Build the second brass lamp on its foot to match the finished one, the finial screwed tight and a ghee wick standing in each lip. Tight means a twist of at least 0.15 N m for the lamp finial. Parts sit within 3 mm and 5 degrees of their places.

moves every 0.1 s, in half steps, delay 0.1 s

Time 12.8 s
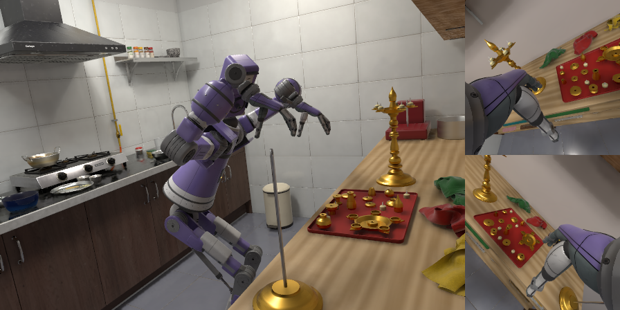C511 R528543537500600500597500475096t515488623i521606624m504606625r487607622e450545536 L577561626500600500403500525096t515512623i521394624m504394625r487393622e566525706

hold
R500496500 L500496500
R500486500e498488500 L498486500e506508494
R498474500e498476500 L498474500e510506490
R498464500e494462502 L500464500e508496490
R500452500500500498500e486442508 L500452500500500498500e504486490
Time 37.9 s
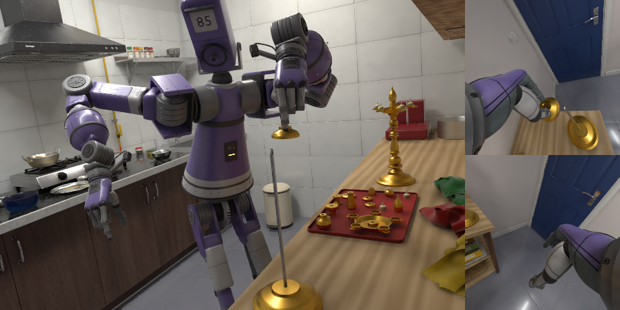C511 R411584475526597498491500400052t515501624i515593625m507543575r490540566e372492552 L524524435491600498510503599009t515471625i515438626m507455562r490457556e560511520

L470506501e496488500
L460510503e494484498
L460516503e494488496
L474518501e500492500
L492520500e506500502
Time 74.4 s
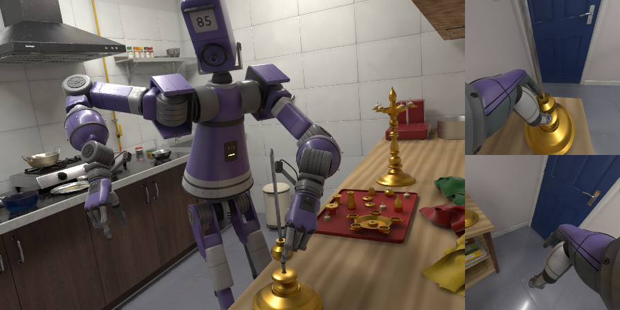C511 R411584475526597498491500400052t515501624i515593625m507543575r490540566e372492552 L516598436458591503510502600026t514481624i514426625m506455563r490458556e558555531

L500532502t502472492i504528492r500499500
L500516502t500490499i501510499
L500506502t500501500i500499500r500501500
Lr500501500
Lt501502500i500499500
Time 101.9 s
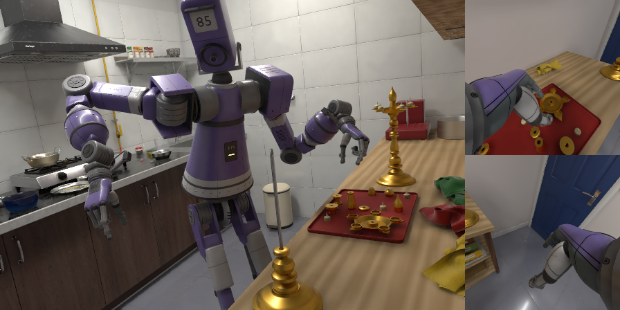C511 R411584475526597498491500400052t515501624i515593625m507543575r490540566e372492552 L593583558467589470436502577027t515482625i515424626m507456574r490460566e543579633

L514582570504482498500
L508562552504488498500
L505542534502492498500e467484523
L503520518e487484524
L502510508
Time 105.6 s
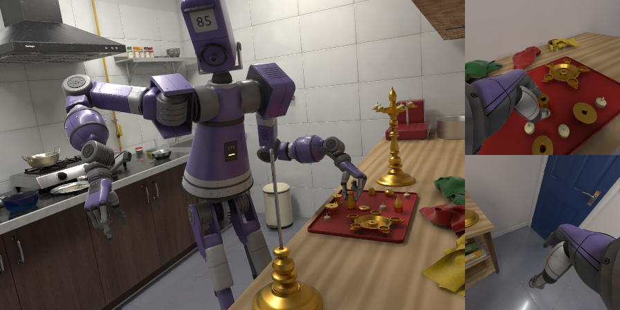C511 R411584475526597498491500400052t515501624i515593625m507543575r490540566e372492552 L595614566472590468427502568009t515471624i516438625m507456565r490459557e530575640

L500438496
L496414488500502500500
L489414468500514500500
L484420443500526500500
L478430425500534500500
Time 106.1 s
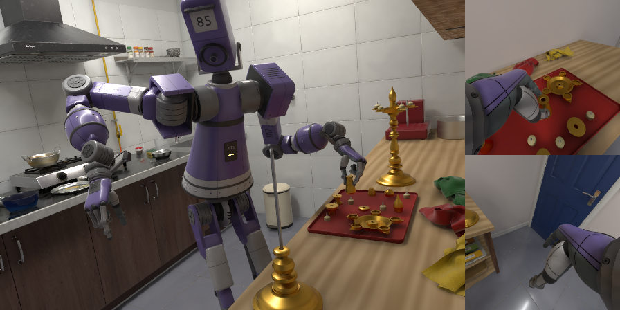C511 R411584475526597498491500400052t515501624i515593625m507543575r490540566e372492552 L593597561471591470431502573009t514471624i516438625m507456563r490458556e536573642

L475434415500536500500
L469436411500534502500t507465485m500499500r500499500e608498451
L467434409500532502500
L465438411500528500500
L461438409498526500500
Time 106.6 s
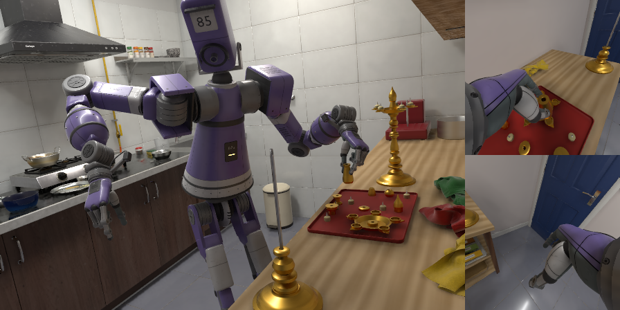C511 R411584475526597498491500400052t515501624i515593625m507543575r490540566e372492552 L584579536462591482459501591009t514471624i516438625m507455563r490457556e570571629

L457442413498522500500
L453442411498520500500e575482402
L453442411498518500500e563484390
L453442409498520502500e550484379
L451442406498520502500e538482373
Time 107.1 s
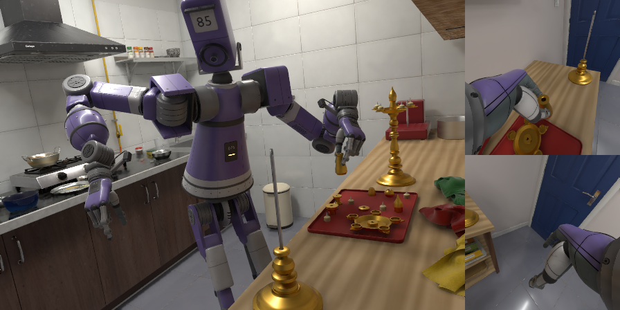C511 R411584475526597498491500400052t515501624i515593625m507543575r490540566e372492552 L572564514460591489477501597009t514471624i516438625m507455563r490457556e588566603

L451444408498518502500e522482371
L451446410498518500500t508465484e510480372
L449444410498520500500e498474372
L449444408498518500500
L451446410498516500500
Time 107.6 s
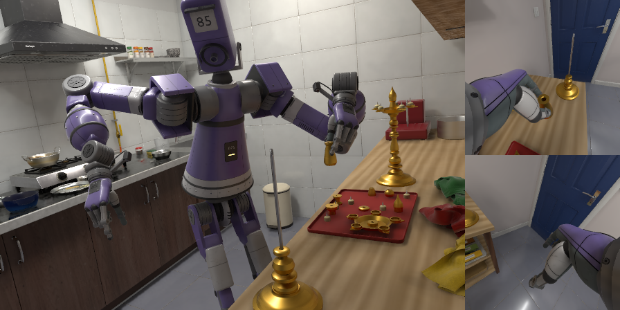C511 R411584475526597498491500400052t515501624i515593625m507543575r490540566e372492552 L558550490458591496494501600009t517471624i516438625m507455563r490457556e590559569

L449448412498512500500
L449448412498508502500
L447450410498506502500
L447452410498504500500t503465484
L447452412498504500500
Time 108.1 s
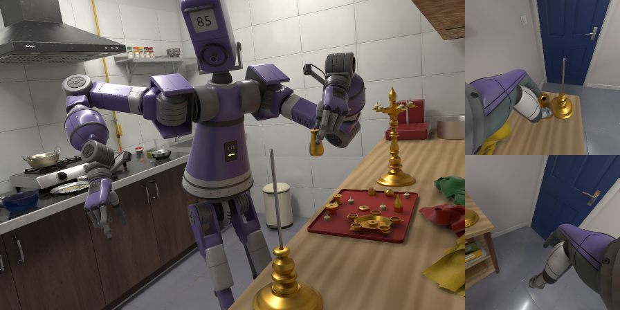C511 R411584475526597498491500400052t515501624i515593625m507543575r490540566e372492552 L546539470458591500502501600009t518471624i516438625m507455563r490457556e584549547

L445450410498506500500e468426429
L445452410498506500500e476412441
L449452412498504500500e462414443
L449452414498504502500e442422442
L450458420498506502500
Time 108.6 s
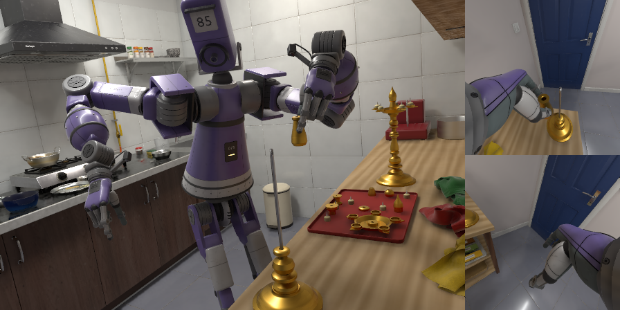C511 R411584475526597498491500400052t515501624i515593625m507543575r490540566e372492552 L532526446458591503507501600009t518471624i516438625m507455563r490457556e574529529

L464470441
L477478459e467456479
L491488478498500500500t502465484e488472494
L496492490e498482498
Le502496502
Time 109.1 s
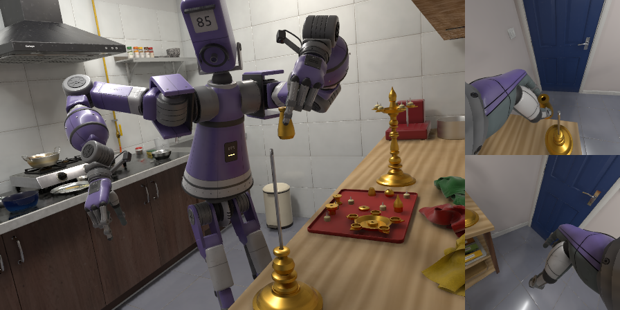C511 R411584475526597498491500400052t515501624i515593625m507543575r490540566e372492552 L525521435458591503510501599009t517471624i516438625m507455563r490457556e563514520

hold
L500498500
hold
hold
L484500502e502498502
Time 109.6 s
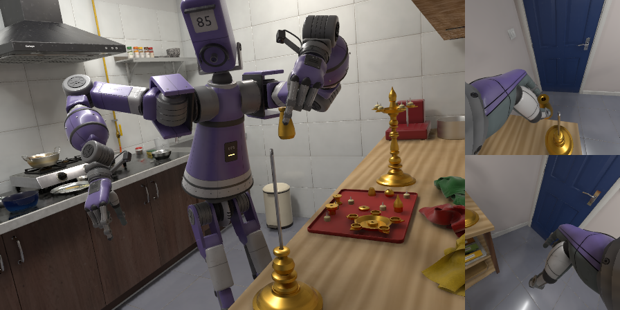C511 R411584475526597498491500400052t515501624i515593625m507543575r490540566e372492552 L525520435458591503510501600009t516471624i516438625m507455563r490457556e563514521

L468504503e502498504
L460508505e498500500
L460510505e500500502
L472518503e504506504
L490520502e508508504
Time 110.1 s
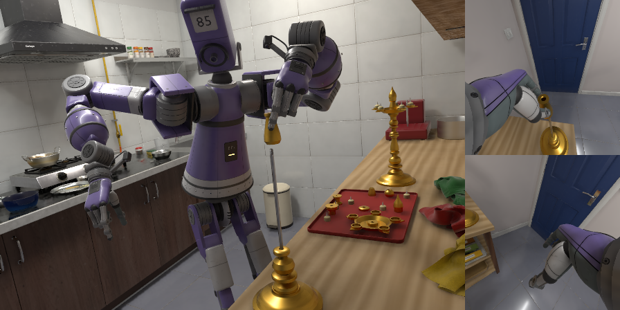C511 R411584475526597498491500400052t515501624i515593625m507543575r490540566e372492552 L516523435458591503510502599009t516471624i516438625m507455563r490457556e563514521

L500522500e508510504
L502518500
hold
L500502500
hold
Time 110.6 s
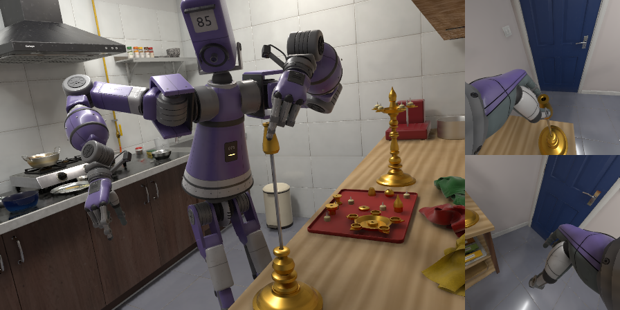C511 R411584475526597498491500400052t515501624i515593625m507543575r490540566e372492552 L516527436458591503510501599009t516471624i516438625m507455563r490457556e564516521

hold
L500514500
L500532500
L502560500
L500580500
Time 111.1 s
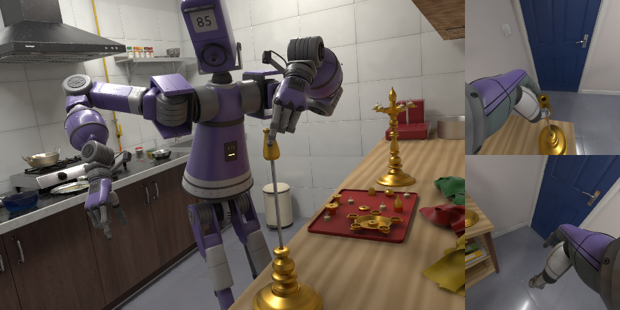C511 R411584475526597498491500400052t515501624i515593625m507543575r490540566e372492552 L516532436458591503510501600009t516471624i516438625m507455563r490457556e564518522

L500598500
L500600500
L500604500
L500604500e500554516
L500602500e498548516
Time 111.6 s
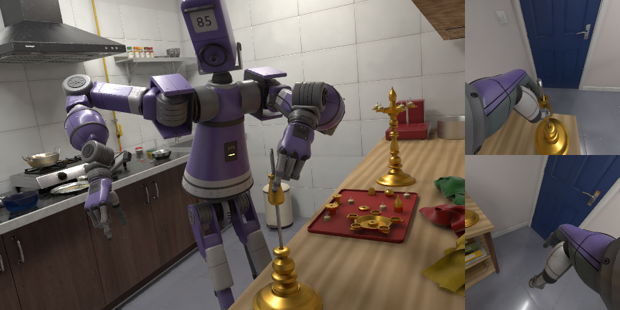C511 R411584475526597498491500400052t515501624i515593625m507543575r490540566e372492552 L516558436458591503510501599009t515471624i516438625m507455563r490457556e566534525

L500598500e494546516
L500578500e492536512
L500562500
L500542500
L500530500t505473490i505528488
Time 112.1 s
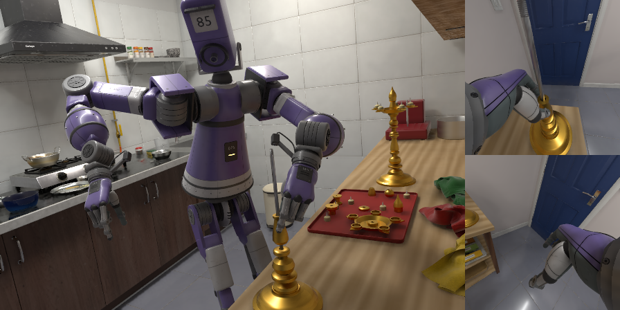C511 R411584475526597498491500400052t515501624i515593625m507543575r490540566e372492552 L516580436458591503510501599009t515471624i516438625m507455563r490457556e564545529

L500516500t501490498i501510497
Lt500501500i500499500
Lt500501500
Lt500501500i500498500
Lt500501500i500498500
Lt500504500i500495500m500500502r500501501
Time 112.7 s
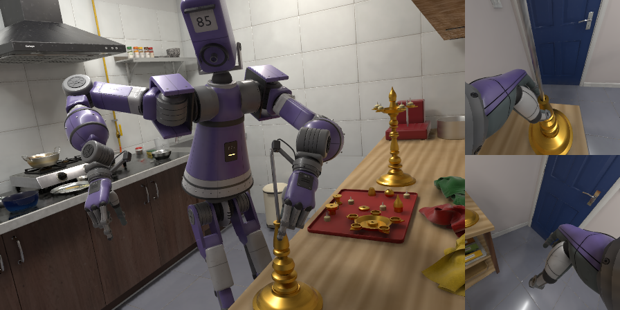C511 R411584475526597498491500400052t515501624i515593625m507543575r490540566e372492552 L516582436458591503510501600013t515474624i515435626m507455563r490457556e563546529

Lt500510499i500490499m500499504r500501505
Lt500508500i500492500m499500506r500501505
Lt501504500i500495500m499500506r500501505
Lm499501505r500501505
Lt500499500m500501505r500501504
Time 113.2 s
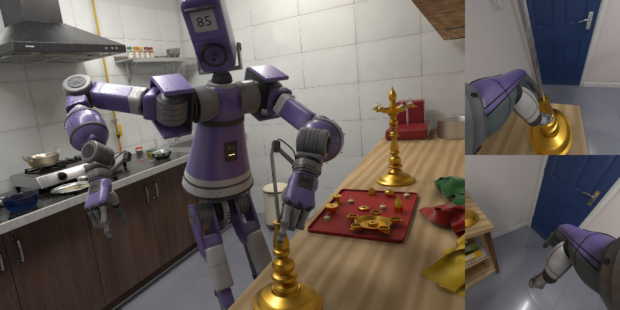C511 R411584475526597498491500400052t515501624i515593625m507543575r490540566e372492552 L516582436458591503510501600026t515481624i515426626m506455570r490459563e563546529

Lm500501504r500501503
hold
hold
Lr500500501
L498500500e484520504
Le470534505
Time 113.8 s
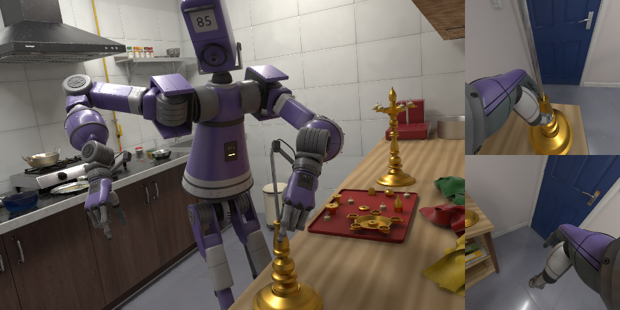C511 R411584475526597498491500400052t515501624i515593625m507543575r490540566e372492552 L516582436458591503510501600025t515481624i515426626m506456574r490460566e563546529

Le466536505
Le466530503
Le466526503
hold
hold
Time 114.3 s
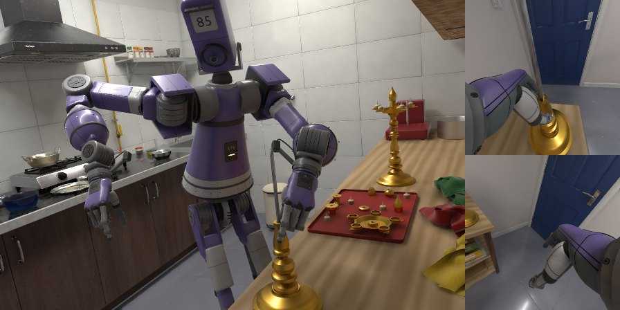C511 R411584475526597498491500400052t515501624i515593625m507543575r490540566e372492552 L516582436458591503510501600025t515481624i515426626m506456574r490460566e554555530

hold
L518494499
L536484497e526484501
L562468502e542478505
L574452516e552480514
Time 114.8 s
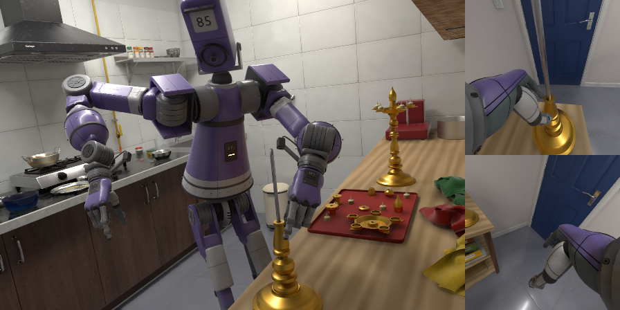C511 R411584475526597498491500400052t515501624i515593625m507543575r490540566e372492552 L520580435458591503510501600025t515481624i515426626m506456574r490460566e556553530

L559428546500494504500
L532408575500486508500i499499500
L517400593502484508500e567506550
L513400596502484508500t500501500i500499500e563494544
L511402594504486508500
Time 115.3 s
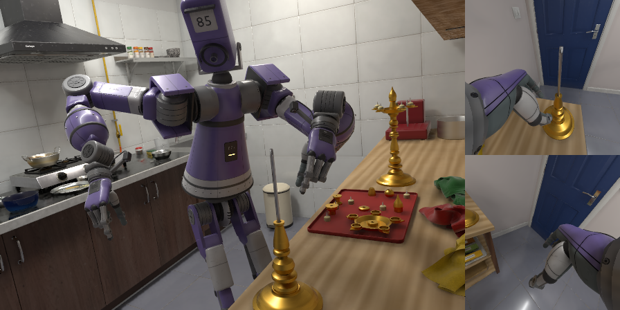C511 R411584475526597498491500400052t515501624i515593625m507543575r490540566e372492552 L532558451454589498500502600025t515481624i515425626m506456574r490460566e572553538

L511402594504486508500
L513402594504486508500
L517404599502486508500
L523412605504486508500
L533424609504484510500t500501500i499499500e551468544
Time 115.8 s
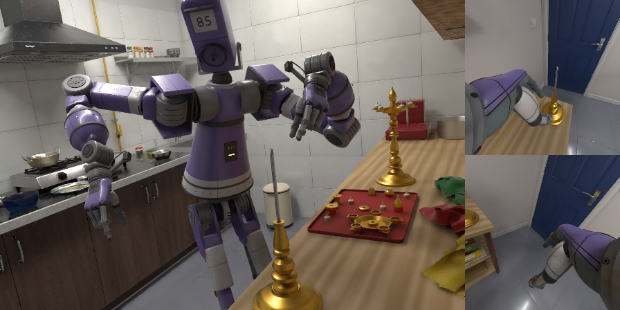C511 R411584475526597498491500400052t515501624i515593625m507543575r490540566e372492552 L536533476449586492486501599026t515482624i515424626m506456574r490460566e584549547

L547442613504482510500e570460578
L558460620504482508500i500499500e573466604
L568486618504486504500
L575514610504492498500t500501500
L581538601504494496500
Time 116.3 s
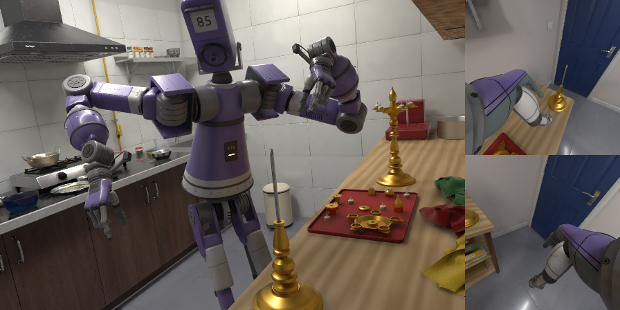C511 R411584475526597498491500400052t515501624i515593625m507543575r490540566e372492552 L550523506446583485471499596028t515483624i515423626m506456574r490460566e599542568

L583554589504494496500i500499500e499536652
L584568579504496496500e476548637
L584576571504496496500e454562617
L582582567502496496500e439570594
L584588567502494494500t501501500e428572578
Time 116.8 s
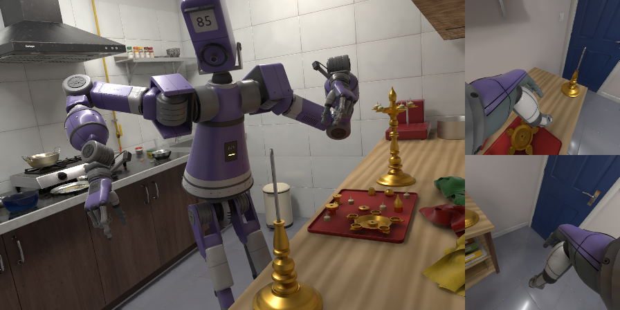C511 R411584475526597498491500400052t515501624i515593625m507543575r490540566e372492552 L572539527450585484467498594029t515483624i515423626m506456574r490460566e597553604

L580592566504494494500e426566564
L578596566504494494500t500501500i500499500e422556556
L572602566506490492500t500501500e420548552
L564606566506486490500
L556612564510480484500
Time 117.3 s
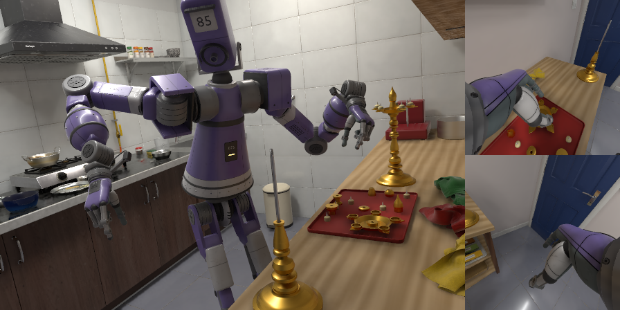C511 R411584475526597498491500400052t515501624i515593625m507543575r490540566e372492552 L593566545457589483459498591030t515484624i515422626m506456574r490460566e573571623

L548616561515472478500
L536618559517466474500
L528622559519462473500
L518614553519462473500e389526519
L513602544517466474500e394526503
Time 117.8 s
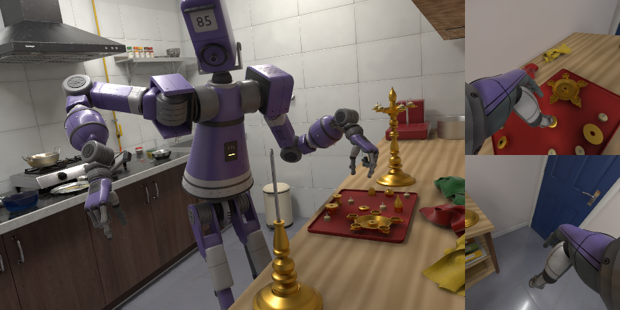C511 R411584475526597498491500400052t515501624i515593625m507543575r490540566e372492552 L603596560481597486434498575031t515485624i515422626m506456574r490460566e548578633

L505580530513474478500e416518497
L501552518508482486500
L500528510504490492500
L500514506502494496500
L500506502
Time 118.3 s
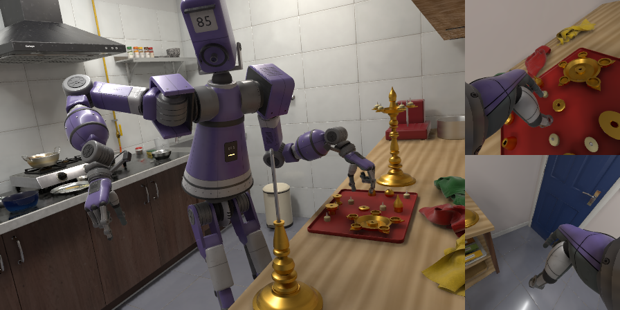C511 R411584475526597498491500400052t515501624i515593625m507543575r490540566e372492552 L605608565494599491424501565031t515485624i515422626m506456574r490460566e536581632

hold
hold
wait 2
L498506490
L497514480
L495526470
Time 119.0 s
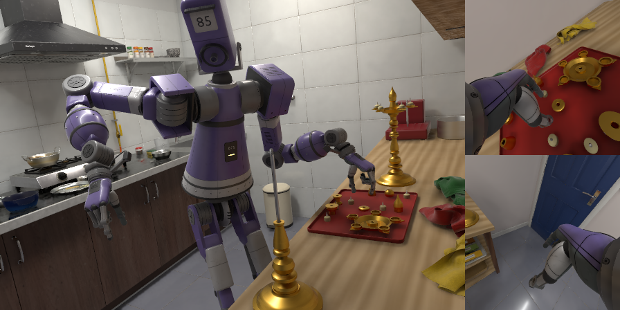C511 R411584475526597498491500400052t515501624i515593625m507543575r490540566e372492552 L604610563494599491423501564031t515485624i515422626m506456574r490460566e535582631

L493534466
L495542474e500504492
L498544488t500497500i500503500e506494512
L500538498t500495500i500505500e504492512
L500530502500500500500i500505500e496498504
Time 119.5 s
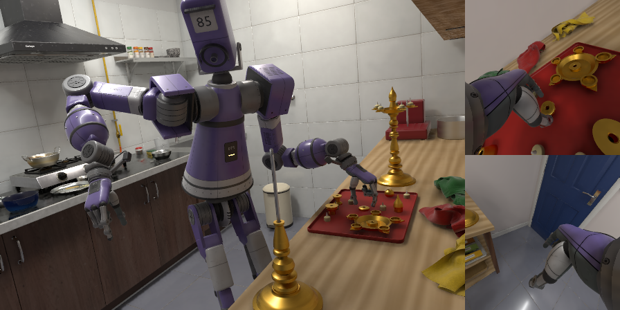C511 R411584475526597498491500400052t515501624i515593625m507543575r490540566e372492552 L604620558494599491423501564027t515482624i515424626m506456574r490460566e535582629

L498518500t500496500i500506500
Lt500496500i500506500
L500502500i500506500
Lt501496500i500506500
Lt501495500i500506500
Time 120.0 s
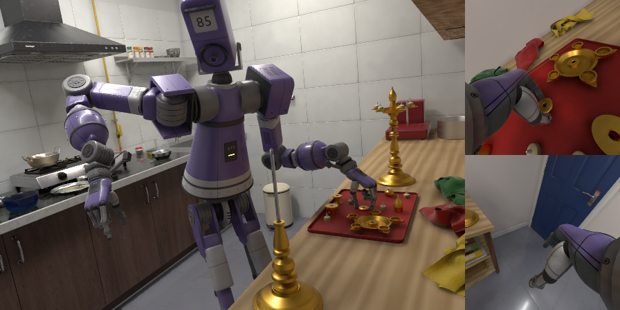C511 R411584475526597498491500400052t515501624i515593625m507543575r490540566e372492552 L603622558494599491423501564021t515479624i515430626m506456574r490460566e534582629

Lt500499500i499503499
Lt501486497i501515495m500500499r500500498
Lt502472492i504527490m500500497r500500497
Lt504463486i507535484
Lm500500497r500500497
Lt504462486m500500497r500500497
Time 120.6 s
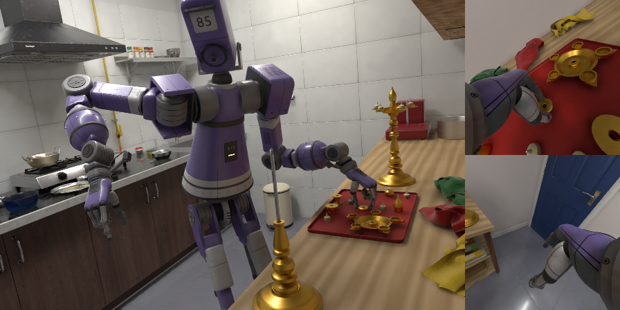C511 R411584475526597498491500400052t515501624i515593625m507543575r490540566e372492552 L603622558494599491423501564018t515478624i515434625m506456572r490460564e534582629

Lt503463486m500500497
Lm500500497r500500497
hold
Lm500500497r500499497
hold
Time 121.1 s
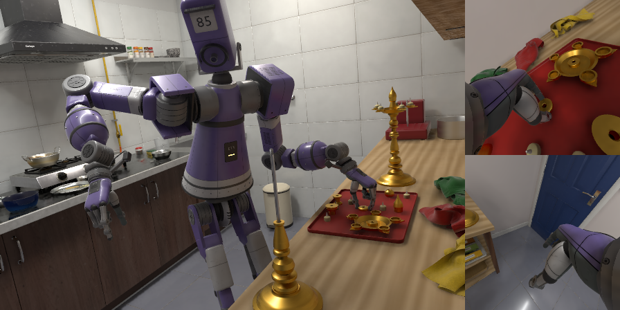C511 R411584475526597498491500400052t515501624i515593625m507543575r490540566e372492552 L603622558494599491423501564017t515477624i515434625m506456567r490460559e534582629

L502500500
L502486500m500500497r500499498
L502466498
L498436494
L494418484500502500500
